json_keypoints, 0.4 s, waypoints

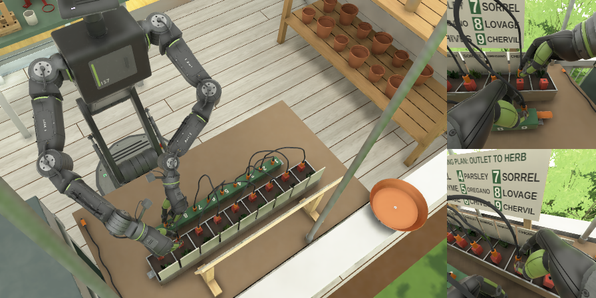R 698 -105 926, -4 61 -79, 100 8 1, 2, tips 15 34 124, 16 58 125, 7 45 63, -10 43 56, -22 42 51. L 608 -102 879, 15 -59 -79, -97 -25 0, 0, tips 15 -37 124, 15 -60 127, 7 -45 62, -10 -43 56, -22 -42 51. Base. Camera 1132 -247 2206, -43 31 -85, 56 83 3
{"right": {"points": [703.2, -177.8, 1021.0, 686.8, -105.5, 926.0, 708.9, -103.7, 926.2], "thumb": [14.7, 34.5, 124.0], "index": [16.5, 57.9, 124.7], "middle": [6.7, 45.5, 62.8], "ring": [-9.9, 42.8, 55.6], "little": [-21.9, 41.9, 50.6]}, "left": {"points": [589.8, -31.5, 974.2, 598.1, -104.8, 879.1, 617.7, -99.8, 879.1], "thumb": [15.0, -37.4, 124.3], "index": [15.3, -60.4, 126.6], "middle": [6.8, -44.9, 62.5], "ring": [-9.7, -43.4, 55.6], "little": [-22.1, -42.0, 50.7]}, "base": [0.0, 0.0, 0.000]}

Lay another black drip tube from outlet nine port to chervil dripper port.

{"right": {"points": [703.3, -174.8, 1017.9, 689.2, -104.6, 921.0, 709.1, -103.0, 921.4], "thumb": [16.9, 46.0, 120.6], "index": [18.1, 46.8, 120.8], "middle": [6.6, 45.5, 62.9], "ring": [-10.4, 42.3, 56.2], "little": [-21.5, 41.9, 50.5]}, "left": {"points": [587.4, -38.5, 973.4, 597.5, -106.3, 874.3, 616.9, -101.4, 875.0], "thumb": [17.3, -51.9, 119.2], "index": [18.1, -43.7, 121.3], "middle": [6.8, -45.0, 62.5], "ring": [-9.8, -43.6, 55.5], "little": [-21.8, -42.0, 50.7]}}
